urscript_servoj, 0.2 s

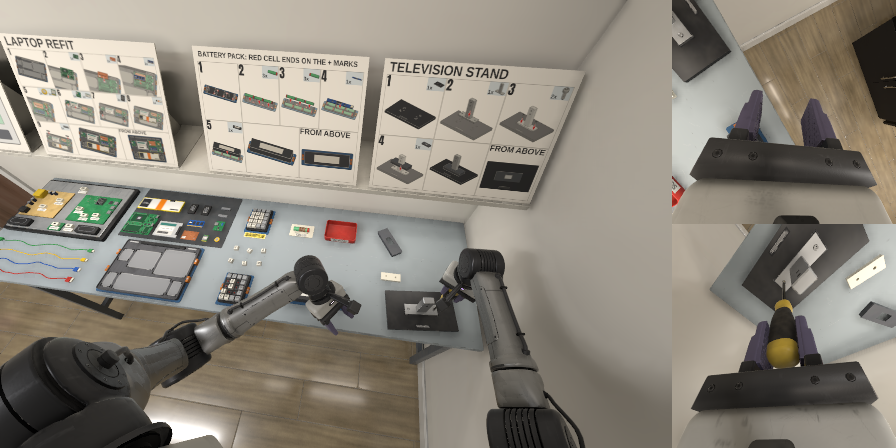R joints 53 0 -55 44 42 -84 33, 623 -41 191, -1 0 -100, -4 100 0, 29. L joints -1 21 -15 111 54 -91 111, 360 155 182, -5 -57 -82, -100 9 0, 50. Torso joints 575. Base. Head 40 56. Camera 215 46 912, 43 36 -83, 64 -77 0
servoj([0.9276, 0.0003, -0.9589, 0.7733, 0.7243, -1.4722, 0.5743]) # right
rq_move(177) # right
servoj([-0.0211, 0.3677, -0.2630, 1.9304, 0.9438, -1.5961, 1.9292]) # left
rq_move(121) # left
set_torso([0.575])
set_base([0.000, 0.000, 0.0000])
set_head([0.6973, 0.9760])

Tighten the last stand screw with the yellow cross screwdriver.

servoj([0.9048, -0.0090, -0.9010, 0.7804, 0.6617, -1.4777, 0.8974]) # right
rq_move(254) # right
set_base([0.000, 0.000, 0.0001])
set_head([0.6962, 0.9759])
